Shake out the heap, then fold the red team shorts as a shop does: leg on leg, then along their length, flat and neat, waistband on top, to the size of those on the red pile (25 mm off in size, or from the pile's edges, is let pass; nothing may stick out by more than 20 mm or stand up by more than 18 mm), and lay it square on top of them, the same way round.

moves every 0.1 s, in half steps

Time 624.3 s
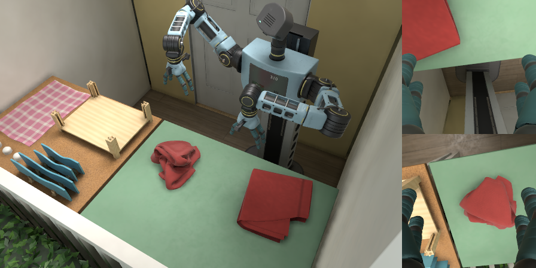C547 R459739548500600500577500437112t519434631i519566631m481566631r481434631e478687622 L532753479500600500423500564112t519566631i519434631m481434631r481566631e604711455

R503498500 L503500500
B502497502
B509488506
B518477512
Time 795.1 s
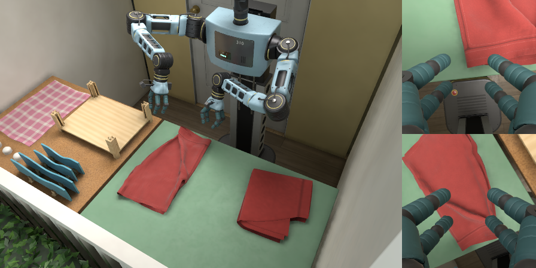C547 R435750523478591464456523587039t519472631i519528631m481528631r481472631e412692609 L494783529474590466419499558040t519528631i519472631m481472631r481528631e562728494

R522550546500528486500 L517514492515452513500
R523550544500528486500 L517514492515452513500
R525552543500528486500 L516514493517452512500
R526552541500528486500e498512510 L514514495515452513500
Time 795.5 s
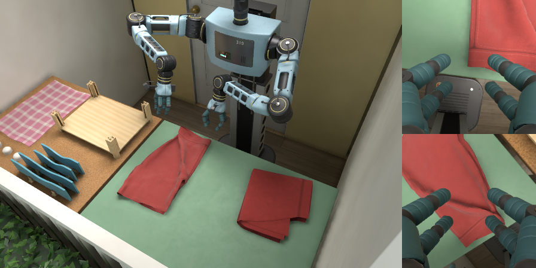C547 R438758529480592467471526592039t519472631i519528631m481528631r481472631e411696612 L497785527476591467407488535040t519528631i519472631m481472631r481528631e566732494

R528552540499528487500e497512511 L511514497515452513500
R526550539499528487500e498516507 L510514499515452513500
R528548537499528487500 L507512502514452514500
R528548534497528489500 L506512503514452514500
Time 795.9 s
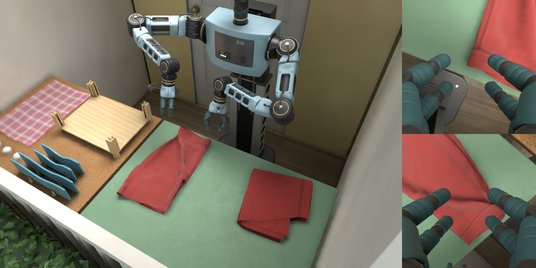C547 R442766535482593470487528595039t519472631i519528631m481528631r481472631e411698614 L498787527478593469402480508040t519528631i519472631m481472631r481528631e569736496

R529548533495528489500 L504512504512452516500
R531548532493528490500 L504512504510452516500e501510504
R532546530493528490500 L504514504510452516500e497506503
R532546530494528491500 L503512506510452516500e494500500
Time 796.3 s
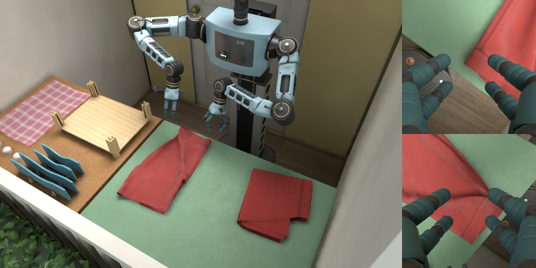C547 R446774540482594470504532595039t519472631i519528631m481528631r481472631e411702615 L499789527479593469406472482040t519528631i519472631m481472631r481528631e570739497

R532546527494528491500 L503512506510452516500e492496500
R532546527494528491500 L501512507510452516500e491502503
R534546526492528491500 L501512507510452516500e490498501
R534546526492528491500 L500512508511452514500e489500503
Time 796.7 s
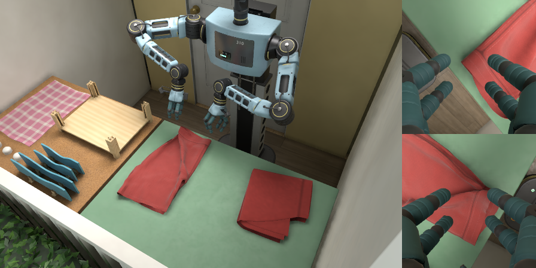C547 R451781544482593469520534592039t519472631i519528631m481528631r481472631e411706613 L498792528479593468416466457040t519528631i519472631m481472631r481528631e569739497

R536546526492528491500 L500512508511452514500e490502504
R538548525494528491500 L498512510511452514500e484500504
R536546523494528491500 L497512511510452516500e486502505
R534542520494526491500 L497512511508456514500e486506508
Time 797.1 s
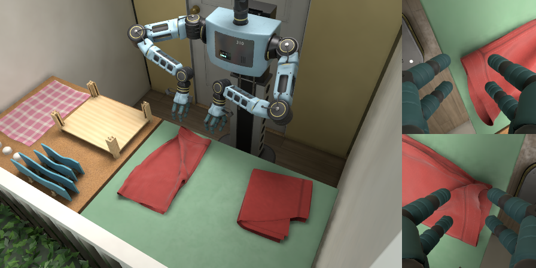C547 R456789548481593468535536586039t519472631i519528631m481528631r481472631e411711610 L498794530480593468434463435040t519528631i519472631m481472631r481528631e567739498

R531538517493522493500 L496510510508460511500e486504505
R525530515494518494500 L496508510507468510500e486498503
R522524512496514496500 L497506508504476507500e486494500
L498502507503484506500
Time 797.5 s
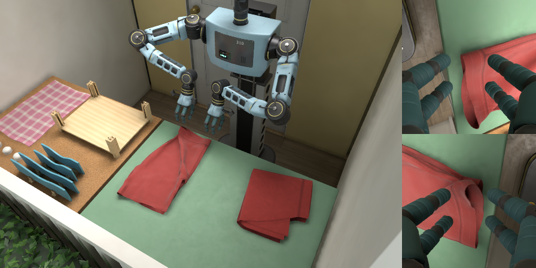C547 R460794550481593468545538581039t519472631i519528631m481528631r481472631e412716608 L497795531481593468450463422040t519528631i519472631m481472631r481528631e565739498

hold
L501500501
L503500500500500500500
hold
hold
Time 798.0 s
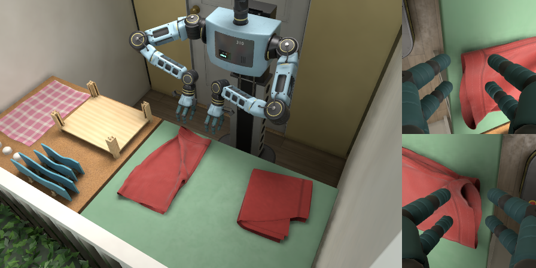C547 R461795551481593468547538580039t519472631i519528631m481528631r481472631e412716607 L497795531481593468453463420040t519528631i519472631m481472631r481528631e564739498

R500506494503500500500t500496500i500504500m500504500r500496500 L497504494503500497500t500504500i500496500m500496500r500504500
R496512487506500497500 L492510486506500497500
R490522479510500493500 L483520477511500495500
R486528474514500492500 L479530470514500492500
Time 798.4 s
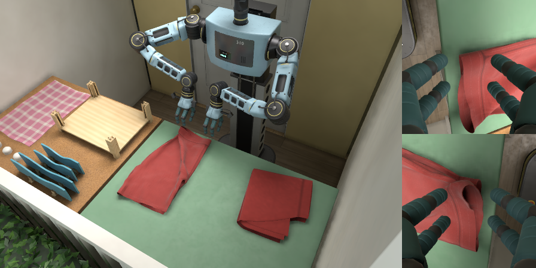C547 R460797549483594471548534581046t519469631i519531631m481531631r481469631e412717606 L495797529483594471452467419047t519532631i519469631m481469631r481531631e564739498

R484536471517500489500t500499500 L479536467517500489500
R485540473520500489500e505500470 L479540467519500490500
R488542479519500488500e508500468 L485540476519500490500
R489540486517500489500 L490542484519500490500
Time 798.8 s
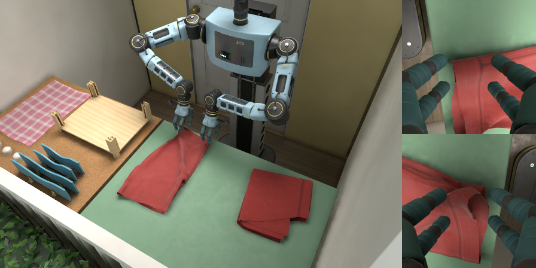C547 R458804545489597481549522584047t519468631i519531631m481532631r481468631e413717602 L492804525489597481450478416047t519532631i519468631m481468631r481532631e564740499

R490540496514500492500 L496540493514500492500
R490540501513500493500 L500540497513502493500
R490538507510500496500 L501536499510502496500
R490534507507500496500 L501534501509500497500
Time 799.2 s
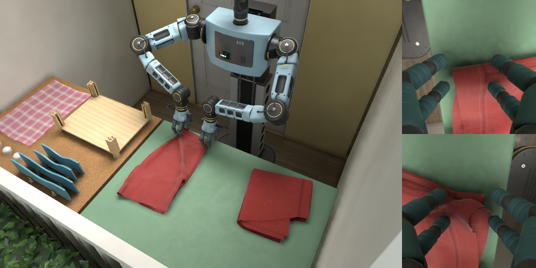C547 R456810545492599488550515585047t519468631i519531631m481532631r481468631e414718599 L492810524493599488449486415047t519532631i519468631m481468631r481532631e564741500

R493526507 L501528501506500497500
R496520504503500497500 L501520501
R499514504 L501514501
R500508503
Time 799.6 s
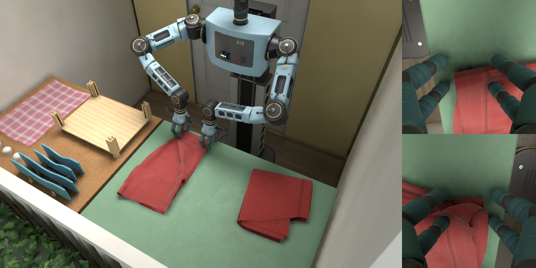C547 R455814546494599489550512585047t519468631i519531631m481532631r481468631e414719600 L491813524494599490449488415047t519532631i519468631m481468631r481532631e564743501

L503504500
hold
Li500499500
Ri500502501m500501501 Lm500499500
Rm500502501r500500501
hold
Ri500500501m500500501 Lt500499500i500501500m500501500r500499500
R499502499497500503500t500504500i500494499m500494499r500506499 L501502499496500501500t500495499i500506499m500506499r500493499
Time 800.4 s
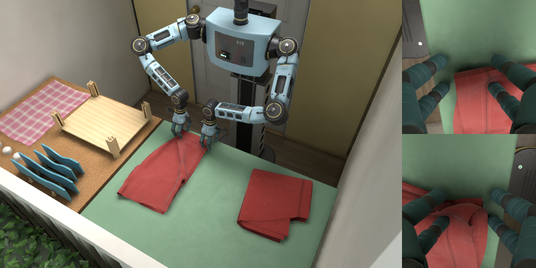C547 R455814546494599490550512586046t519468631i519531631m481531631r481468632e414719599 L491813524494599490449488415046t519531631i519469631m481469631r481531631e564743501

R499500496496500504500t500509498i500487497m500487497r500513497 L499502496t500491498i500513497m500513497r500486497
R497500494t500516496i500477493m500477493r500524493 L499500493494500503500t500485496i500523494m500523494r500477493
R497500494494500503500t500516496i500477493m500476493r500524493 L497500494494500503500t500484496i500523493m500523493r500477492
R499498496494500503500t500512497i500483494r500518494 L499498496494500503500t500488497i500516495m500517495r500483495
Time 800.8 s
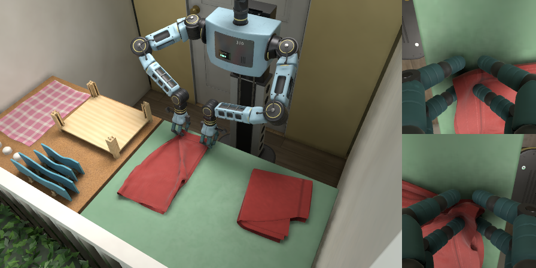C547 R454814545492599487550515585007t519485627i519509625m481510626r481489626e414720599 L491814523493599487449485415007t519514627i519491625m481490626r481510625e564743501

R499498496493500504500t500493504i500509505m500509505r500491505 L499498496494500503500t500506504i500491505m500492505r500509505
R499498496t500491504i500516506m500515506r500486505 L497498494494500506500i500485507m500484507r500516507
R497500494493500504500t500494503i500510505m500509504r500491504 L499500493494500506500t500505503i500488505m500486506
R497500494493500504500t500501501i500505502r500495502 L499500493493500504500m500494502r500510503
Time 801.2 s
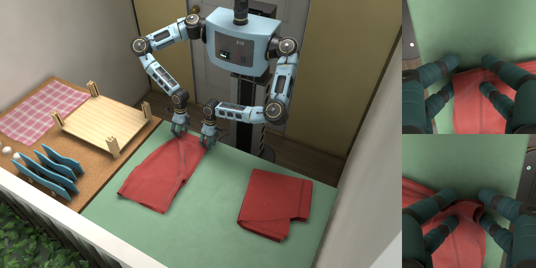C547 R454814544491598484550518585023t519479631i519518630m481520631r481479631e414720600 L490813522490598484450482416023t519520631i519481631m481480631r481522632e564743501

R497500494491500506500t500504500i500499501m500497500r500502501 L499502493493500504500i500499500m500499500r500502501
R497502494491500506500t500504499i500494499m500492498r500508498 L499502493490500504500t500496499i500507499m500508498r500491498
R497502494490500507500t500510496i500484494m500482494r500518493 L499504493490500507500t500491497i500515495m500517495r500481494
R499502493490500507500t500516493i500475488m500474488r500527487 L497502494487500507500t500484494i500525490m500526489r500472488
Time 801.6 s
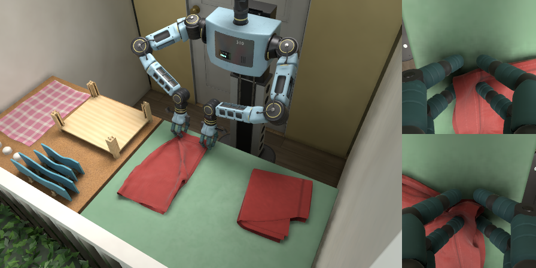C547 R453814543488597479549524584005t519487628i519509628m481511628r481489628e414721601 L490814521488597480450477417007t519513629i519490628m481488629r481512629e564743501

R499500496489502508500t500515494i500478489m500477489r500523489 L499500496486500508500t500484493i500524488m500525488r500474487
R499500496484500510500t500515493i500478487m500473484r500528484 L500500497484500510500t500486494i500520489m500523488r500476487
R499500496483500511500i500481489r500527484 L500500497484500510500t500505503i500493504m500497502r500502502
R500500497486500508500t500513494m500474485r500526484 L500502497487500507500t500498500i500503500m500508497r500491497
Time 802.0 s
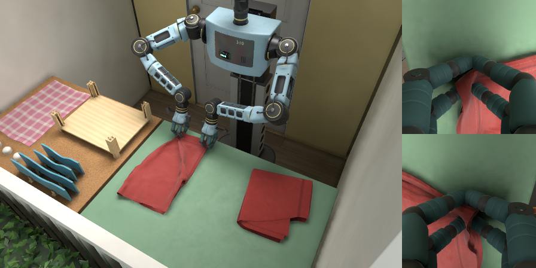C547 R453814542483595472548533582000t519492627i519502625m481509628r481490629e414722602 L489814520483595472451467419000t519510629i519495627m481491629r481510629e564743501

Rt500512495i500483491m500476487r500525486 Lt500503503i500491505m500494503r500505502
Rt500511495i500485491m500477488r500524487 Lt500499500i500502500m500505499r500495498
Rt500513494i500482489m500475486r500526485 L501500499499500501500t500500502i500496503m500495502r500504502
Rt500515492i500480487m500472483r500529482 Lt500498499i500504499m500505499r500495499
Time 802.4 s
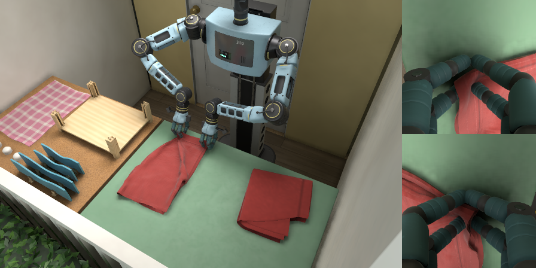C547 R453814542482594470548535581000t519492628i519502626m481509629r481490629e414723602 L489814520482594470452465420000t519510630i519493629m481489630r481511630e564743501

Rt500516492i500479486m500472482 Lt500500501i500497502m500500501r500499501
Lt500497499i500505498m500506498r500494498
L501500501t500500501i500497502m500500501r500499501
Rm500472483 Lt500497499i500505498m500506498r500494498
Rm500472482 Lt500497501i500502502m500503501r500497501
Rm500471482r500530481 Li500503501m500503501r500496501
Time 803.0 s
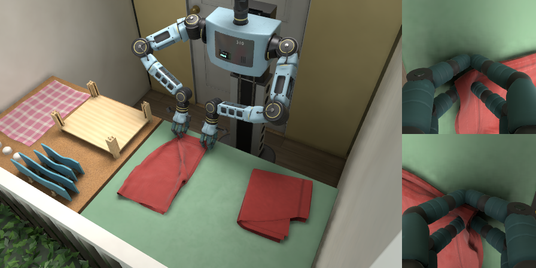C547 R453814542482594470548535581000t519492628i519502626m481508629r481490629e414723602 L489814520482594470452465420000t519508631i519494631m481491631r481510631e564743501

Lt500496501i500503501m500498501r500501501
Lt500494500i500506500m500498500r500501500
Ri500478486 Lt500493499i500506499r500501499
Lt500493496i500511495m500510496r500489496
Lt500484491i500523487m500523490r500476489
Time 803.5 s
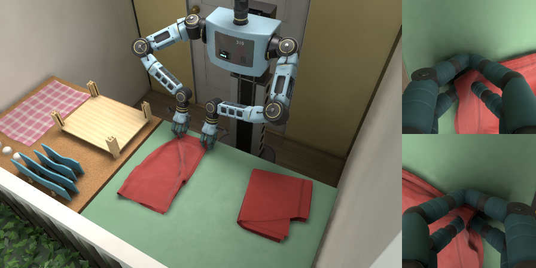C547 R453814542482594470548535581000t519492628i519502626m481508629r481490629e414723602 L489814520482594470452465420000t519506633i519494633m481490631r481510631e564743501

Rt500516491i500478485 Lt500477485i500534476m500533480r500466479
Lt500475484i500536472m500535476r500463475
Li500536472m500535476
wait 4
R500500500
hold
hold
R500492500 L503494500
R500484500499500501500 L501484499
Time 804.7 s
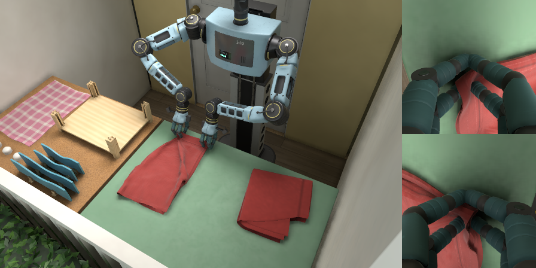C547 R452814542482594470548535581000t519492628i519502626m481508629r481490629e414723602 L489813520482594470452465420000t519504631i519495632m481492631r481509632e564743501

R500472497e494480500 L501472499499498501500
R500462497 L500462497
R499452496497500503500 L499452496496498501500
R497442494 L499444493496500501500
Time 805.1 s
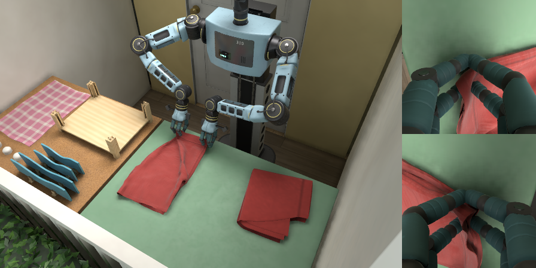C547 R452809541482593469547536580000t519492628i519502626m481508629r481490629e413720603 L489809519482593469453464420000t519504631i519495632m481492631r481508632e564742500

R496434490 L496436490
R495428486500500500500r500531480 L495430486500500500500e498466480
R490426481501502499500 L492426480503500500500
R489424477503500497500 L489426474504500499500
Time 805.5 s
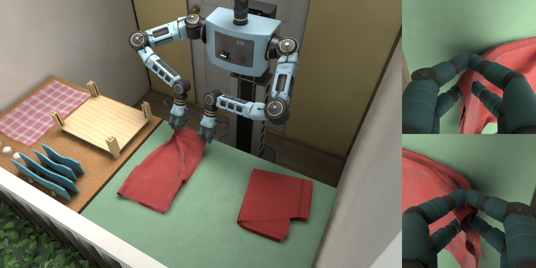C547 R451798539481593468547537580000t519492628i519502626m481508629r481490629e412715605 L488798517481593468453463420000t519504631i519495632m481492631r481508632e564737497

R486424471504500499500 L486426471
R486426469504500499500 L485428470503500497500
R484430466504500499500e497460491 L485430467503500497500
R481432463506500497500m500471481 L482432464504500496500
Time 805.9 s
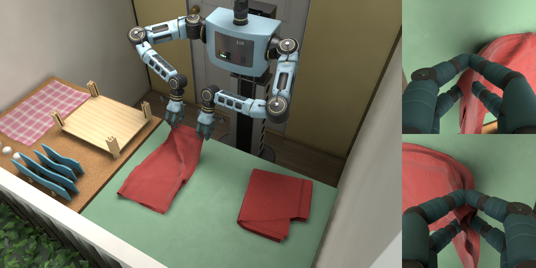C547 R448787534482594471548534581000t519492628i519502626m481508629r481490629e412710605 L485787513482594470452465419000t519504631i519495632m481492631r481508632e563732495

R479434459506500497500 L481434460506500497500
R478436457506500497500 L479438459507500496500
R478442457504500496500 L478444457
R479446459504500496500 L479450459506500497500
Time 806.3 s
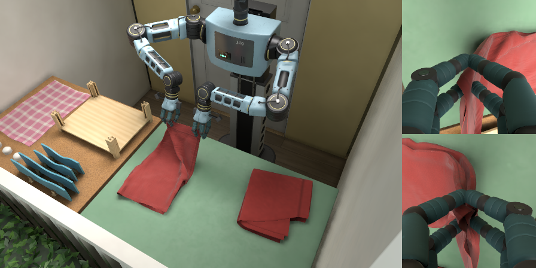C547 R445777528484595474548531582000t519492628i519502626m481508629r481490629e412704603 L482778506485595474451469418000t519504631i519495632m481491631r481508632e562727493

R479454461 L481456463
R482462464504500499500 L484462466504500499500
R485470470 L486470471
R489476477 L489478477501500499500
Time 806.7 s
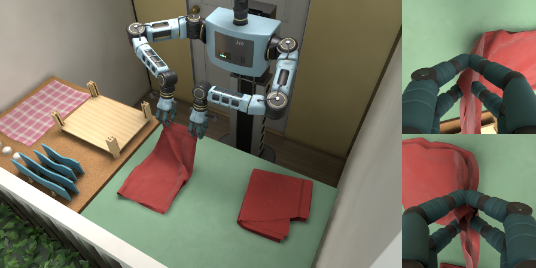C547 R441771522485596476549528583000t519492628i519502626m481508629r481490629e413702600 L479772501486596476451472417000t519504631i519495632m481491631r481508632e560724493

L493484487
hold
R501496499
L503498500
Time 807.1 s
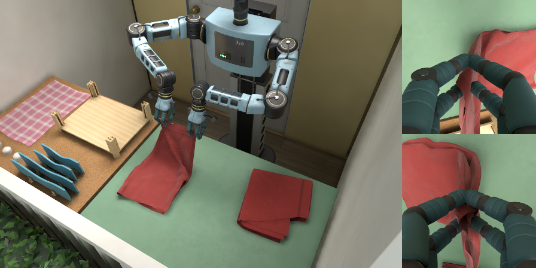C547 R440769520485596476549528583000t519492628i519502626m481508629r481490629e413702599 L478770499486596476451472417000t519504631i519495632m481491631r481508632e559723493

hold
hold
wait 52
B505500500
B513501500
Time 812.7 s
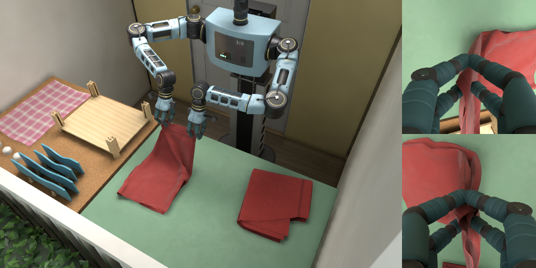C547 R440769520485596476549528583000t519492628i519502626m481508629r481490629e413702599 L478770499486596476451472417000t519504631i519495632m481491631r481508632e559723492

R501500499501500499500 B523501500
B532502500
B539502500
B545502499
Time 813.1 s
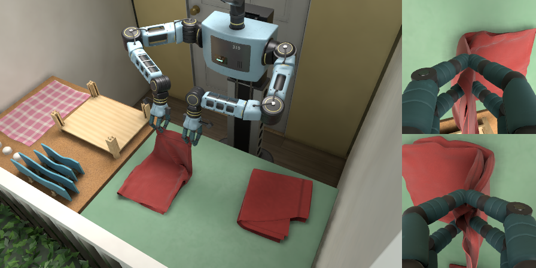C547 R435770509486596477549527583000t519492628i519502626m481508629r481490629e407702587 L472770487486596476451472417000t519504631i519495632m481491631r481508632e553723482

B550502499
B553503499
R501498501 B555503500
B555503500
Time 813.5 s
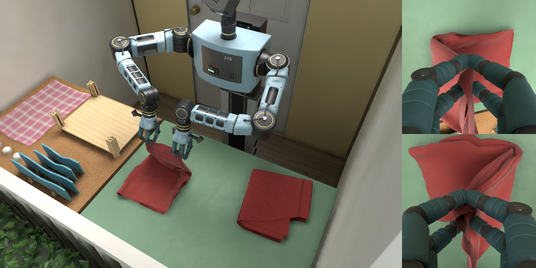C547 R424770490486596477549527583000t519492628i519502626m481508629r481490629e397702569 L461770468486596476451472417000t519504631i519495632m481491631r481508632e543723462

B553502500
B550502499
B545502499
B539502500
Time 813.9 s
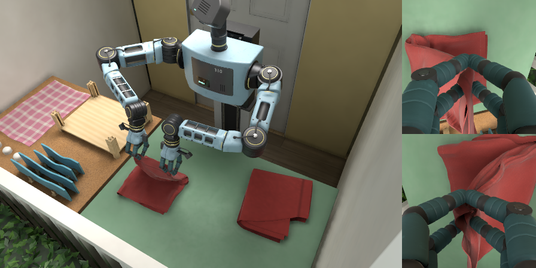C547 R414770471486596477549527583000t519492628i519502626m481508629r481490629e387702551 L451770450486596476451472418000t519504631i519495632m481491631r481508632e533723444

B532502500
B524501500
B515501500
hold
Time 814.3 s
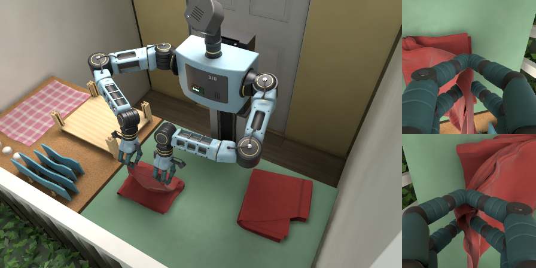C547 R409770461486596477549527583000t519492628i519502626m481508629r481490629e381701541 L446770440486596476451472417000t519504631i519495632m481491631r481508632e528723434

hold
hold
hold
hold
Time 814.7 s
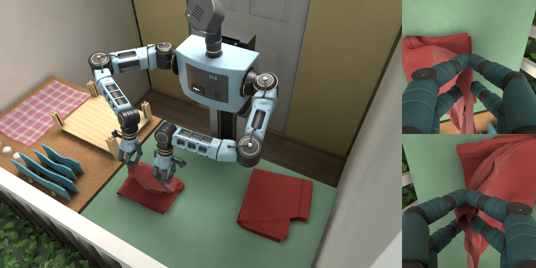C547 R409769462486596476549528583000t519492628i519502626m481508629r481490629e382702541 L446770441486596476451472418000t519504631i519495632m481491631r481508632e528723434

hold
hold
hold
hold
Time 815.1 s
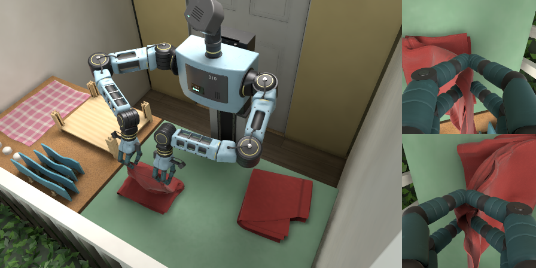C547 R409770462486596477549527583000t519492628i519502626m481508629r481490629e382702541 L446770440486596476451472418000t519504631i519495632m481491631r481508632e528723434

hold
hold
hold
hold
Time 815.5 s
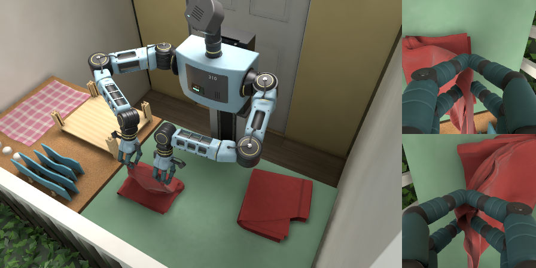C547 R409770462486596477549527583000t519492628i519502626m481508629r481490629e382702541 L446770440486596476451472418000t519504631i519495632m481491631r481508632e528723434

hold
hold
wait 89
R504494507501500499500 L506494509501500499500
R508490514503500497500 L508490514504500499500
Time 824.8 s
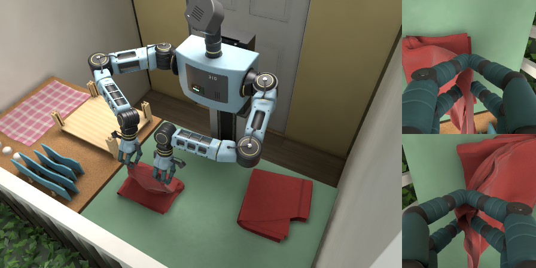C547 R409769462486596477549527583000t519492628i519502626m481508629r481490629e382702541 L446770441486596476451473417000t519504631i519495632m481491631r481508632e528723434

R515482524506500497500 L515484524506500497500
R518478533507500496500 L519478534509500494500
R523474541511500495500 L525474543510500493500
R526472547513500493500 L529474550513500493500
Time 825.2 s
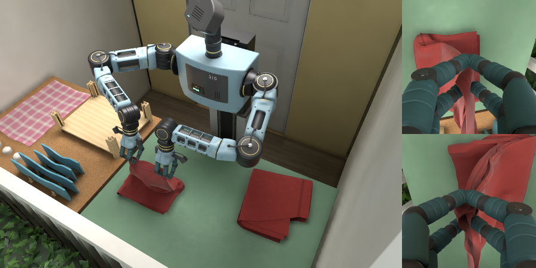C547 R412766467488597481550522584000t519492628i519502626m481508629r481490629e381701543 L449767446489597481450478416000t519504631i519495632m481491631r481508632e528722434

R529474553514500492500 L530476554514500492500
R530476554514500492500t500517491 L532480556514500492500
R532480556514500492500 L530482557516500490500e499492499
R532482556514500492500 L533484557516500490500e499482496
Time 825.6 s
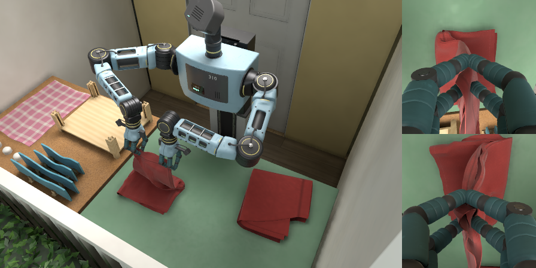C547 R416763476493599488551514585000t519492628i519502626m481509629r481491629e381699546 L453764455493599488449486415000t519504631i519495632m481491631r481508632e528722434

R529486553514500492500 L532488553514500492500e499482496
R527490549514500492500 L529490550514500492500
R525492540513500493500 L523492541
R519494531510500493500 L521496533509500494500e497492500
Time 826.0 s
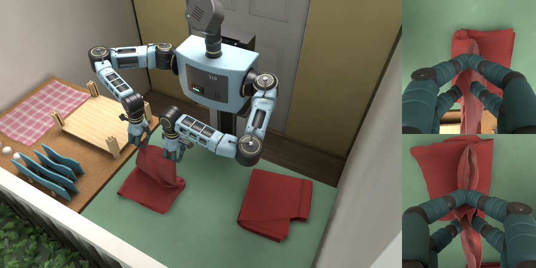C547 R420761483497600495551506586000t519492628i519502626m481509629r481491629e380699549 L457762462497600495449494414000t519504631i519495632m481491631r481508632e528720433

R514496520 L514498520e499488499
hold
hold
hold
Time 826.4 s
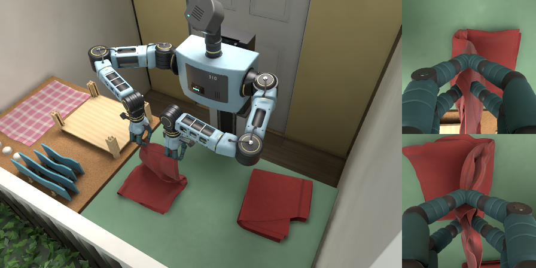C547 R421761485499600497551503586000t519492628i519502626m481509629r481491629e380699550 L459762464498600496449496414000t519504631i519495632m481491631r481508632e528718433

hold
hold
hold
hold
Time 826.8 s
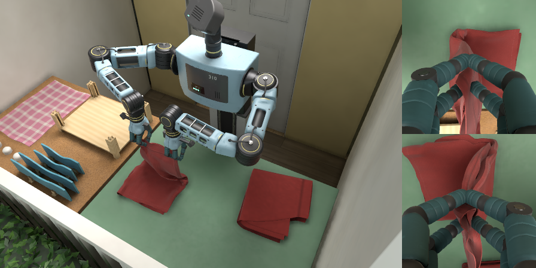C547 R421761485499600497551503586000t519492628i519502626m481509629r481491629e380699550 L459762464498600496449496414000t519504631i519495632m481491631r481508632e528718433

hold
hold
hold
hold
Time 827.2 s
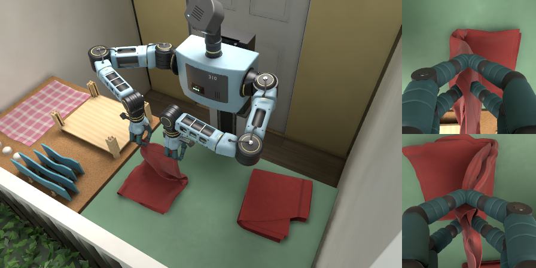C547 R421761485499600497551503586000t519492628i519502626m481509629r481491629e380699550 L459762464498600496449496414000t519504631i519495632m481491631r481508632e528718433

hold
hold
hold
hold
hold
